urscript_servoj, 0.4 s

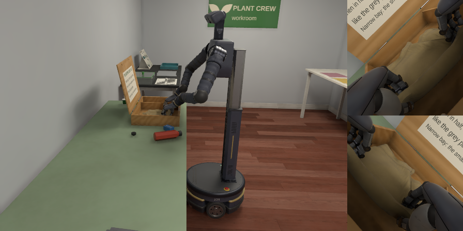R joints 41 38 -97 107 -9 -59 88, 425 -79 846, 13 4 -99, 95 27 14, 13, tips 15 32 125, 21 60 125, 4 60 125, -13 60 122, -28 62 109. L joints 24 40 -76 108 -11 -56 74, 422 103 845, 13 -3 -99, -96 24 -14, 14, tips 15 -32 125, 21 -60 126, 4 -61 126, -13 -60 121, -28 -62 109. Torso joints 851. Base. Camera 275 2169 1588, 4 -94 -33, -100 -5 2
servoj([0.7229, 0.6569, -1.6982, 1.8676, -0.1590, -1.0274, 1.5310]) # right
rq_move(221) # right
set_thumb([0.015, 0.032, 0.125]) # right
set_index([0.021, 0.060, 0.125]) # right
set_middle([0.004, 0.060, 0.125]) # right
set_ring([-0.013, 0.060, 0.122]) # right
set_little([-0.028, 0.062, 0.109]) # right
servoj([0.4203, 0.6999, -1.3343, 1.8924, -0.1906, -0.9846, 1.2911]) # left
rq_move(219) # left
set_thumb([0.015, -0.032, 0.125]) # left
set_index([0.021, -0.060, 0.126]) # left
set_middle([0.004, -0.061, 0.126]) # left
set_ring([-0.013, -0.060, 0.121]) # left
set_little([-0.028, -0.062, 0.109]) # left
set_torso([0.851])
set_base([0.000, 0.000, 0.0000])

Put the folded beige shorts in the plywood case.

servoj([0.7233, 0.6569, -1.6979, 1.8679, -0.1582, -1.0268, 1.5307]) # right
rq_move(192) # right
set_thumb([0.014, 0.027, 0.124]) # right
set_index([0.021, 0.066, 0.125]) # right
set_middle([0.004, 0.066, 0.125]) # right
set_ring([-0.013, 0.066, 0.122]) # right
set_little([-0.028, 0.069, 0.109]) # right
rq_move(179) # left
set_thumb([0.013, -0.022, 0.123]) # left
set_index([0.021, -0.068, 0.125]) # left
set_middle([0.004, -0.068, 0.125]) # left
set_ring([-0.013, -0.067, 0.121]) # left
set_little([-0.028, -0.069, 0.109]) # left
